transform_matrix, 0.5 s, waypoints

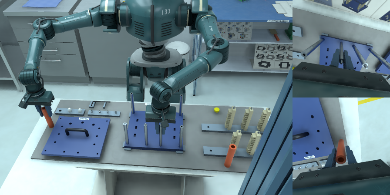R 479 -464 94, 0 1 -100, 0 -100 -1, 29. L 568 62 120, -1 0 -100, -1 -100 0, 13. Base. Camera 1233 100 901, -74 -10 -67, -10 99 -4
right matrix: 1.000 0.001 -0.004 0.479 0.001 -1.000 0.008 -0.464 -0.004 -0.008 -1.000 0.094; gripper: 0.029
left matrix: 1.000 -0.008 -0.008 0.568 -0.008 -1.000 -0.003 0.062 -0.008 0.004 -1.000 0.120; gripper: 0.013
base: 0.000 0.000 0.000

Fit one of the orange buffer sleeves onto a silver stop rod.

right matrix: 1.000 -0.001 0.001 0.479 -0.001 -1.000 0.000 -0.464 0.001 0.000 -1.000 0.094; gripper: 0.000
left matrix: 1.000 0.001 0.001 0.569 0.001 -1.000 0.000 0.062 0.001 0.000 -1.000 0.119; gripper: 0.031
